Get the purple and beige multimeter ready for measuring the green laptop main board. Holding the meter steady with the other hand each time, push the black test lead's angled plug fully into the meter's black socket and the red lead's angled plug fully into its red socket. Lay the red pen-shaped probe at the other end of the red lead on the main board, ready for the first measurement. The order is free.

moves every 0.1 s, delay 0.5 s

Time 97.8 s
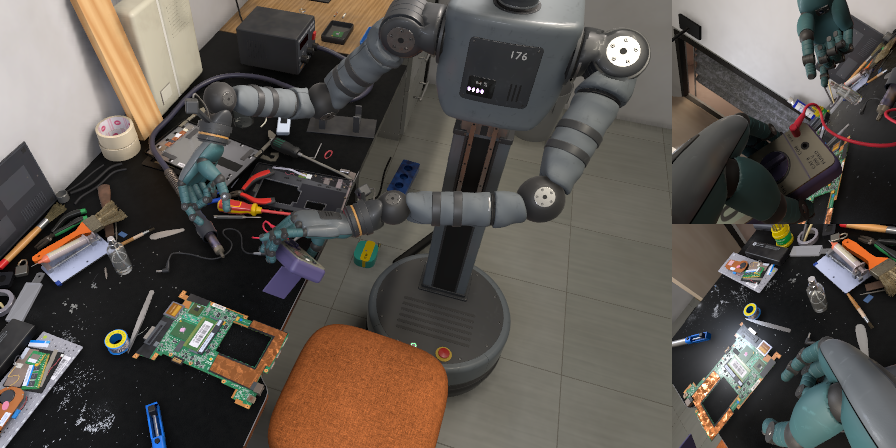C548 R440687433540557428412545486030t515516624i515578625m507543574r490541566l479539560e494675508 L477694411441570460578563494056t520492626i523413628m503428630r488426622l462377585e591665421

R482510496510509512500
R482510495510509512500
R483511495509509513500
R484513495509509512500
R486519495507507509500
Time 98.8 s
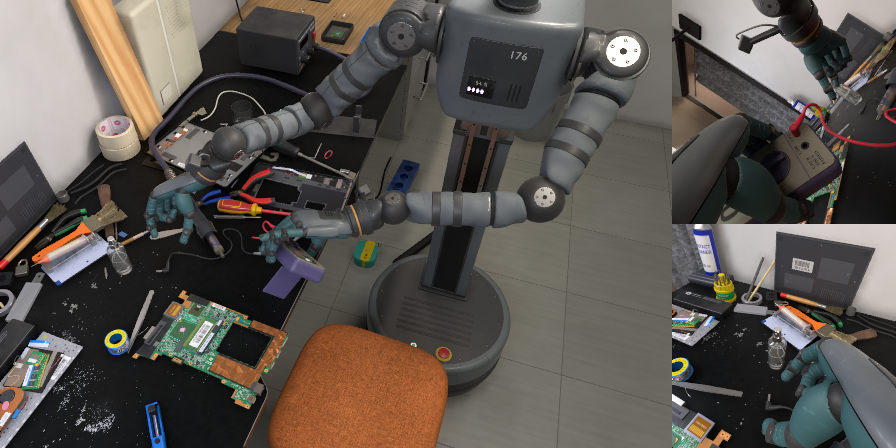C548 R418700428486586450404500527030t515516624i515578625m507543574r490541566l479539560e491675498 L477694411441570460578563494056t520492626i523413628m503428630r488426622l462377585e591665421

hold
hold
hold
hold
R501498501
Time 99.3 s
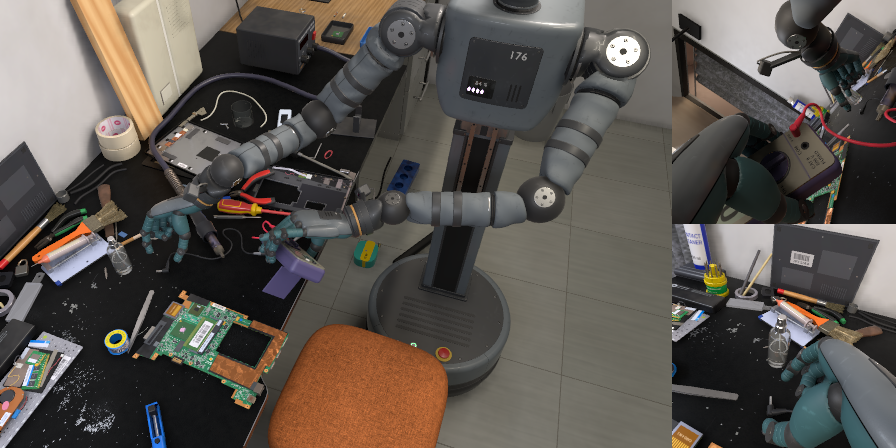C548 R414710426481586453405495529030t515516624i515578625m507543574r490541566l479539560e492676493 L477694411441570460578563494056t520492626i523413628m503428630r488426622l462377585e591665421

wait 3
R501504501499501499500t500505500i500495500
R502511502498502498500t500511500i500489500
R502514501498501498500t500511500i500489500
R502513501498501499500t500504500i500496500
R502511501t501508498i501491498m500500499r500500499l500500499
R502510501500500500500t500500501i500498500m500501501r500500501
R502508501t500502501i500497501r500500501
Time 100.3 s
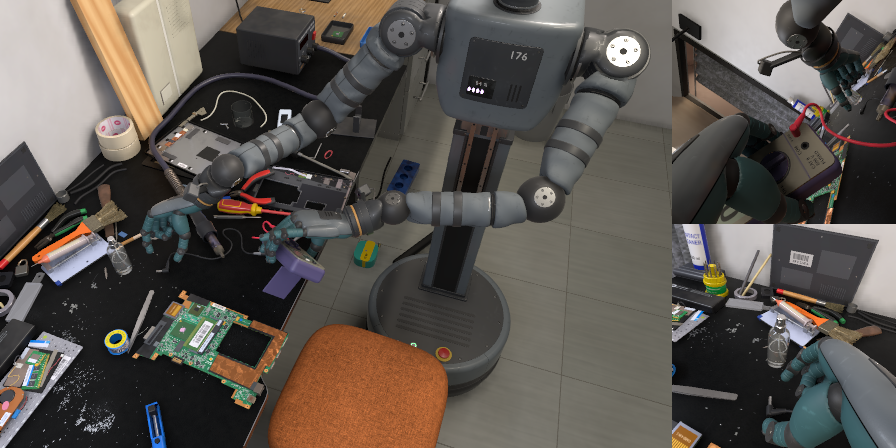C548 R414711427481586453405496530028t515517624i515577625m507543574r490541566l479539560e492676493 L477694411441570460578563494056t520492626i523413628m503428630r488426622l462377585e591665421

R501506500t500502500i500499500m500500501
Rt501519494i502483494m500500498r500500498l501500498
Rt500501500i499500500m499500500r500499500l501500501
Ri499505502
Rt499492502i498509503m500500501r500500501
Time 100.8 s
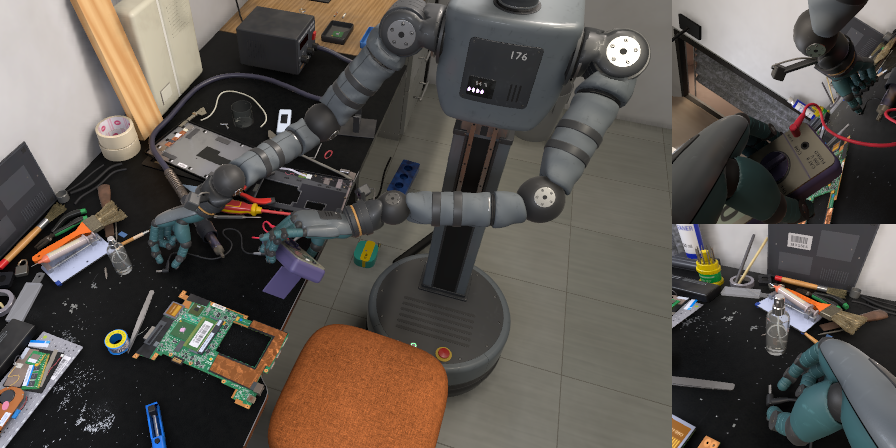C548 R415718427482586451405499532009t515529624i516563624m507543573r490541565l478539559e494677492 L477694411441570460578563494056t520492626i523413628m503428630r488426622l462377585e591665421

Rt499495501i499503501
Rt499501500i500497500
Rt500505500i501493499
Ri501493500
Rt500505500i501495500
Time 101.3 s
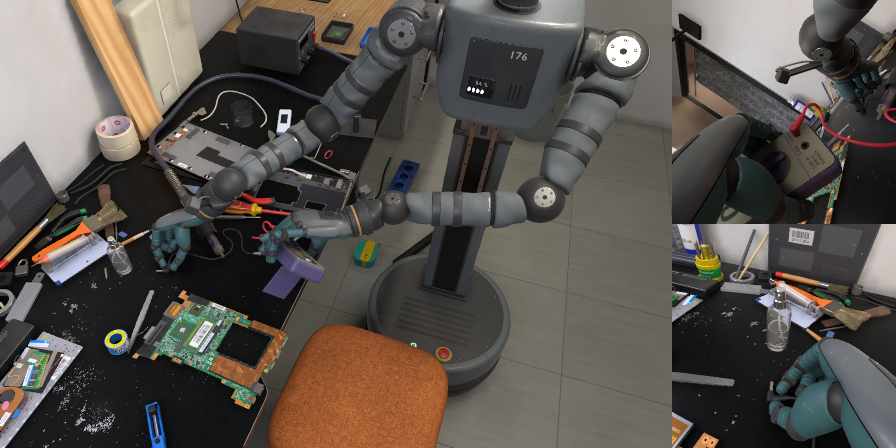C548 R414720427483586451405499531004t516533624i515561625m506544574r490540566l479539559e494678491 L477694411441570460578563494056t520492626i523413628m503428630r488426622l462377585e591665421

Rt499504500i500495500
Rt499504500i500494500
Rt499503499i500496499
Rt500509496i502491496m500500498r500500498l500500498
Rt501516494i503486493m500500497r500500497
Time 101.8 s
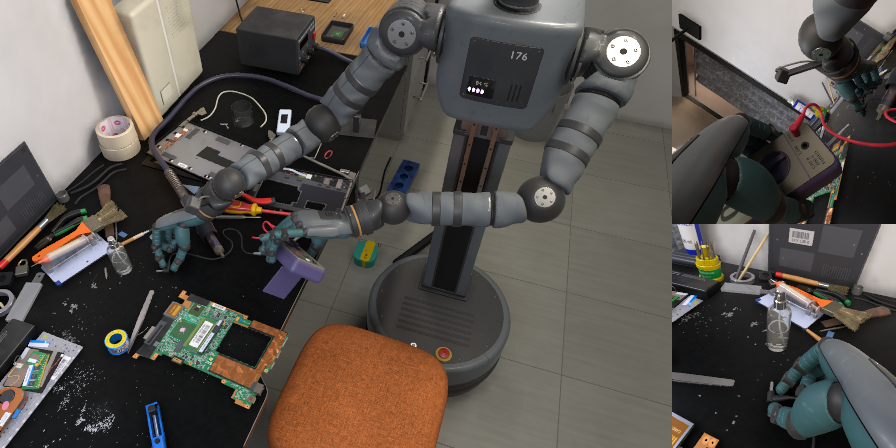C548 R415720427483586451405499531002t516534624i516558625m506544574r490540566l479539560e494678491 L477694411441570460578563494056t520492626i523413628m503428630r488426622l462377585e591665421

Rt501518493i503485493m500500497r500500497l500500497
Rm500500497r500500497
Rt501513496i501489496m500500497r500500497l501500498
Rm500500497r500500497l501501498
Rt501510497i501491497m500500497r500500497l500500498
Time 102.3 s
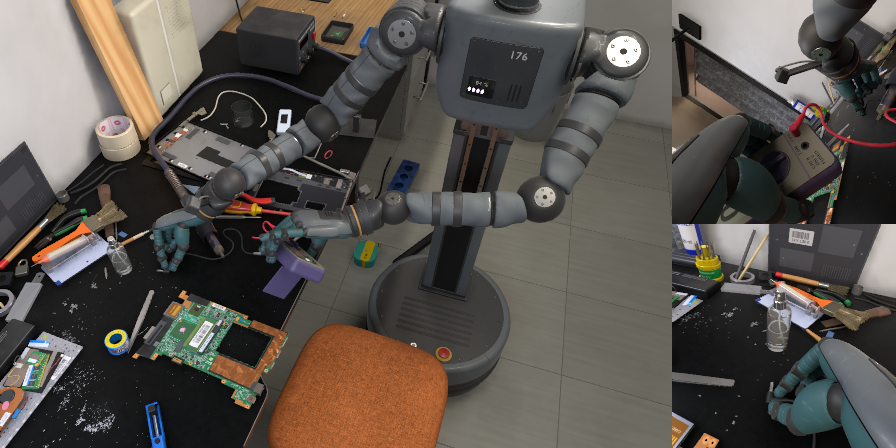C548 R415720427483586451405499531000t516536624i516554626m506544574r490540566l479539560e494678491 L477694411441570460578563494056t520492626i523413628m503428630r488426622l462377585e591665421

Rm500500497l500500498
hold
Ri502489496r500501499l500501499
hold
hold
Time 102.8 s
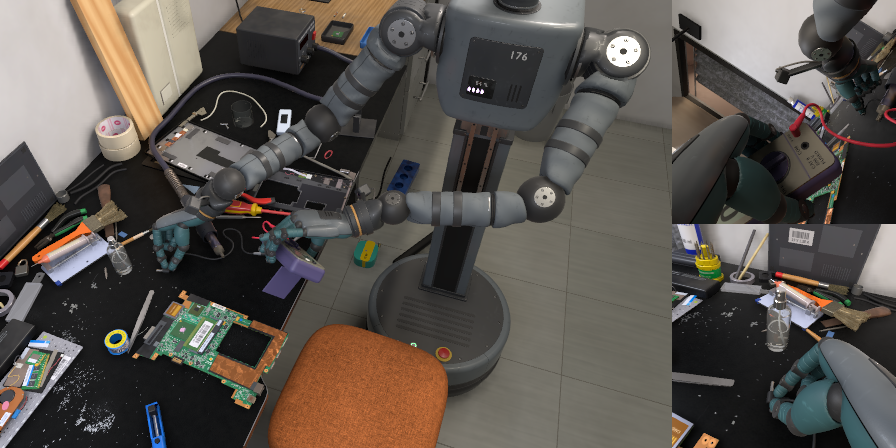C548 R414720427483586451405499531000t515538624i517554625m507544569r490540561l479540556e494678491 L477694411441570460578563494056t520492626i523413628m503428630r488426622l462377585e591665421

Rt502511497r499502499
Rt501506498i500495498r500501500
Rt499500500i499500500r500499500
Rt500499500i500501500
Rt500498500i501501500
Rt500498500i501502500
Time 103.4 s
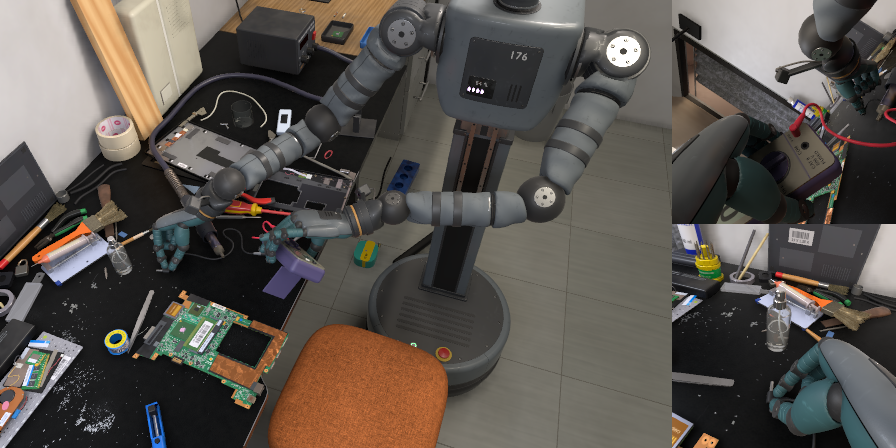C548 R414720427483586451405499531000t516538624i517554625m507544566r490541559l479541553e494678491 L477694411441570460578563494056t520492626i523413628m503428630r488426622l462377585e591665421

Rt500497500i500502500
Rt500497500i500503500
Rt500497500
Ri500501500
Rt499498500
